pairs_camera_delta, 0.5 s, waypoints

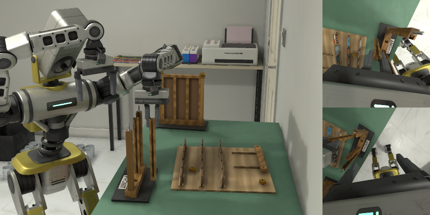R -211 -44 1453, 1 95 30, -81 19 -55, 110. L -30 55 1519, 1 97 24, -99 -2 11, 19. Base. Camera 762, -1 -95 -30

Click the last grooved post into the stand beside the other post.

R: position x=+0 y=+0 z=+0 rotation rx=-0.1 ry=+0.0 rz=+0.0 | L: position x=-67 y=-7 z=+9 rotation rx=-1.2 ry=+0.4 rz=+0.5 grip=-9 | base forward=+0 left=+0 turn_left=+0.0
